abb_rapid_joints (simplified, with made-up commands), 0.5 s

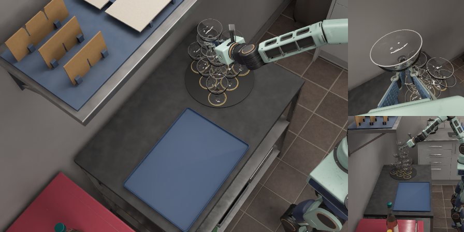R joints 39 34 68 111 74 -44 99, 684 67 333, 82 -11 -57, -13 -99 0, 8. Torso joints 433. Camera -48 771 1623, 41 -26 -88, -67 -73 -9
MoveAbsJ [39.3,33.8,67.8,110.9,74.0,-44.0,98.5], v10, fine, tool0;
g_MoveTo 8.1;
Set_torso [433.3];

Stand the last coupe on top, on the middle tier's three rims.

MoveAbsJ [42.1,34.1,66.2,110.4,73.2,-41.8,98.1], v80, fine, tool0;
g_MoveTo 5.5;
